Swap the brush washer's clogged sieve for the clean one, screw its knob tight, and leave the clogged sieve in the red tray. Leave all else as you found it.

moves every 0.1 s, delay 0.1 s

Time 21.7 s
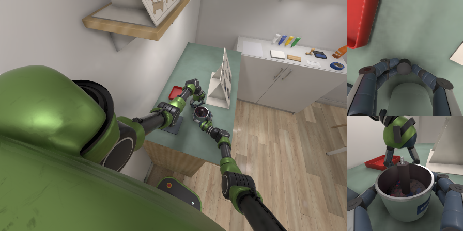C557 R551702385486520597599500514096t500443645i512556646m488557646e561645262 L545710411494600500600506504026t500521644i512479646m488478646e492629336

L500490499t500508501i500494500m500495500
L501479499t500508501
L504468497500502500500t500503501
L508460494500505501500
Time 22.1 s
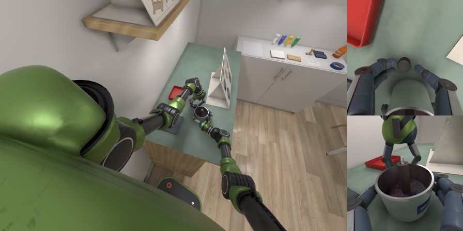C557 R551702385486520597599500514096t500443645i512556646m488557646e561645261 L545706410494600500600506504040t500529645i512473646m488472646e491630335

L514454486500508501500
L518451475500510502500
L517455461500511502500
L513463450500512502500
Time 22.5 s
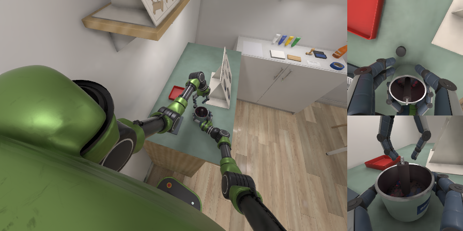C557 R551702385486520597599500514096t500443645i512556646m488557646e561645261 L549690405493600501600507495040t500529645i512472646m488472646e492633332

L506482447499512502500
L503501453499511502500
L501520469499508501500
L500530484
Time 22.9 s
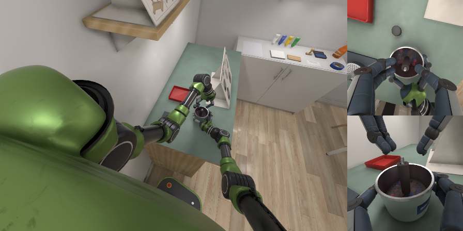C557 R551702385486520597599500514096t500443645i512556646m488557646e561645262 L552685389491600502598509481040t500529645i512472646m488472646e491640322

L500525495
hold
L500504499
hold
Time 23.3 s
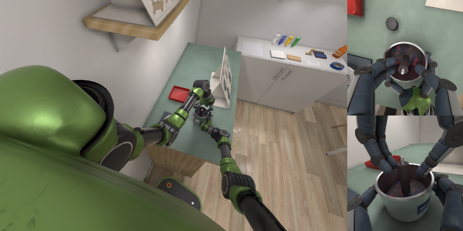C557 R551702385486520597599500514096t500443645i512556646m488557646e561645262 L552692386491600502597509479040t500529645i512472646m488472646e490642319

hold
hold
L500500500t500492500i500508500m500508500
Lt500489500i500512500m500511500
Lt500488500m500511500
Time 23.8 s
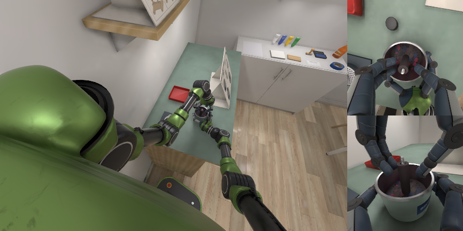C557 R551702385486520597599500514096t500443645i512556646m488557646e561645262 L552692386491600502597509479034t500526645i512475646m488475646e490642319

L500500500t500489500i500511500m500511500
Lt500495498i500504499m500504499
Lt500498500i500502500m500502500
Lt500496499i500503499m500503499
L500498499t500489496i500508497m500508497
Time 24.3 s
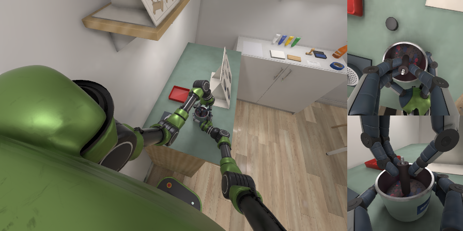C557 R551702385486520597599500514096t500443645i512556646m488557646e561645262 L552692386491600502597509479013t500515645i512485646m488485646e490642319

L500493499t500481491i500514494m500514494
L500487499t500481491i500516494m500515494
L500478500t500484492i500514494
L500470500m500513495
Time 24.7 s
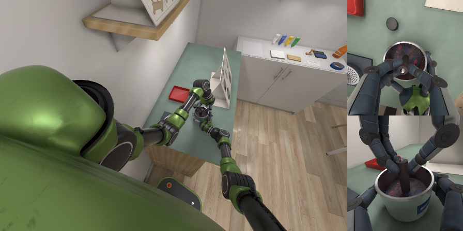C557 R551702385486520597599500514096t500443645i512556646m488557646e561645262 L552690386491600502597509479008t500512644i512487646m488487645e490642319

L500461500t500485493
L500454499
L500447499i500513495
L498446502500499501500t500486494
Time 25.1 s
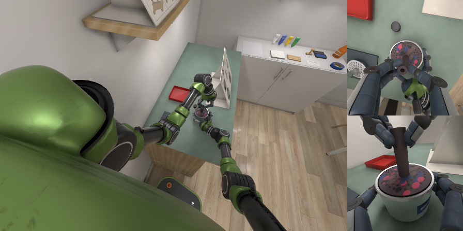C557 R551702385486520597599500514096t500443645i512556646m488557646e561645262 L552679386491600502597509479008t500512644i512487646m488487645e491641320

L490455513500492501500
L480468526500484501500
L472485538499479500500
L469497545500477500500m500512496
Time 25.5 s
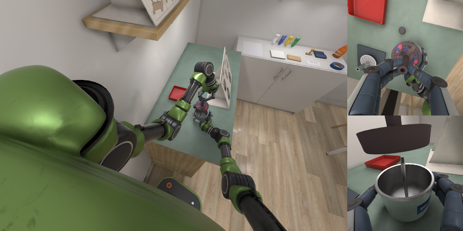C557 R551702385486520597599500514096t500443645i512556646m488557646e561645262 L549663390491600502599510487008t500512644i512487646m488487645e492638325

L468506547500477500500
L468509547501476500500
L469512547500476500500t500487494i500512495m500511495
L469514547501476500500
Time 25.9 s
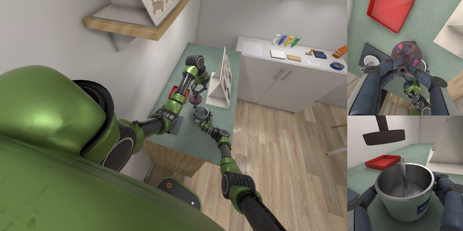C557 R551702385486520597599500514096t500443645i512556646m488557646e561645262 L538663406491600498599509514008t500512644i512487646m488487646e488634332

L469516546501477500500t500488495
L469518545501477500500m500511496
L469520545501477500500
L470521543501477500500
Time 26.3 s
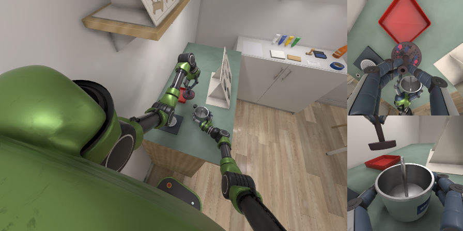C557 R551702385486520597599500514096t500443645i512556646m488557646e561645261 L528669422492600495591509541008t500512644i512487646m488487646e485630339

L470522541501477501500
L472523537501478501500
L476523529501481500500
L482521521501485500500
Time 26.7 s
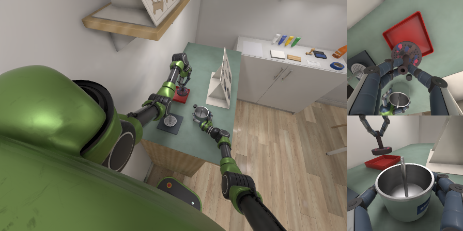C557 R551702385486520597599500514096t500443645i512556646m488557646e561645261 L517677436493599493576510564008t500512644i512487646m488487646e482623346

L489514511501491500500
L495507505
hold
hold
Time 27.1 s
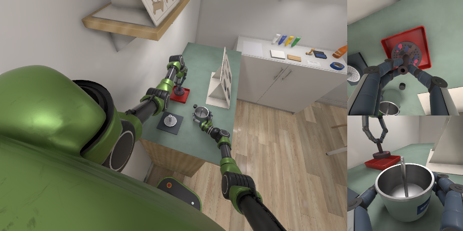C558 R551702385486520597599500514096t500443645i512556646m488557646e561645261 L512682442494600492567510574008t500512644i512487646m488487646e481618350

L501499498501500500500
hold
hold
hold
